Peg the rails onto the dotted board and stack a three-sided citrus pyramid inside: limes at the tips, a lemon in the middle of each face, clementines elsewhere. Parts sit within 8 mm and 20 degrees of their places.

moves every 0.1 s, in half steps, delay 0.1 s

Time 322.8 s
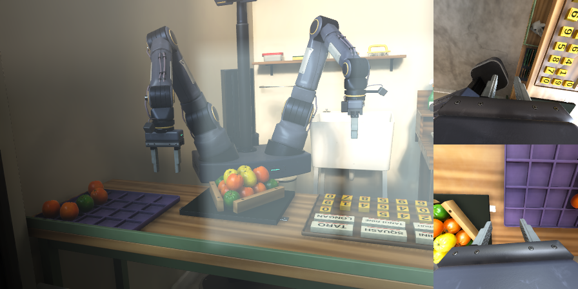C511 R451576552500600500404500527062e450473616 L614562587500600500470500405036e605466655

R375524527500492500500
R372526529501492502500
R374524530499492503500
R374524530498492501500
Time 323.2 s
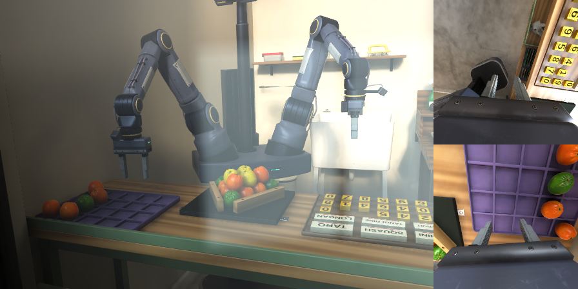C511 R425582557500600500402500522062e445475616 L614562587500600500470500405036e605466655

R378522528498492501500e457528490
R397520524500494500500
R415516521501494502500
R443510514
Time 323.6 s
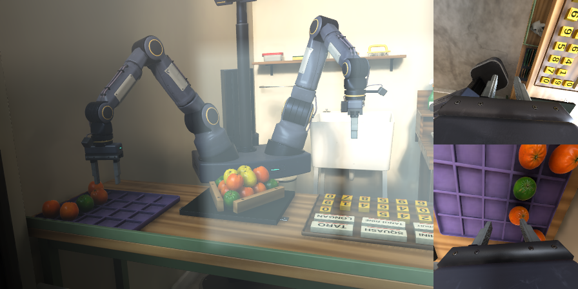C511 R401586562501600500401501517062e437480615 L613562587500600500470500405036e605466655

R470504508
R487500505
R498500504
hold
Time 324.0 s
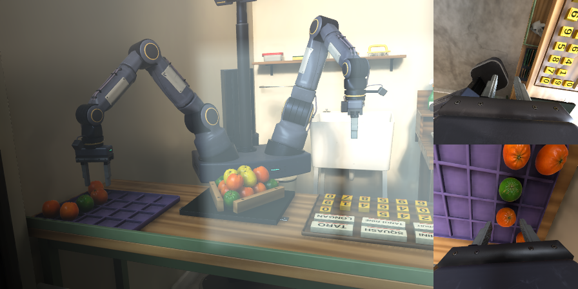C511 R395588564500600500401500515062e434483613 L613562586500600500470500405036e605466655

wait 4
R503496501
hold
hold
hold
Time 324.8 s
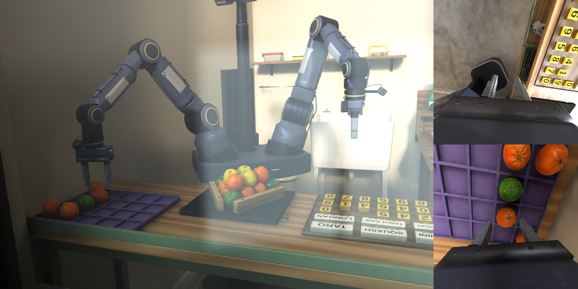C511 R395588564500600500401500515062e434482613 L613562587500600500470500405036e605466655

R501512502
R501526502
R499536503
R499536503499500498496
R501534502
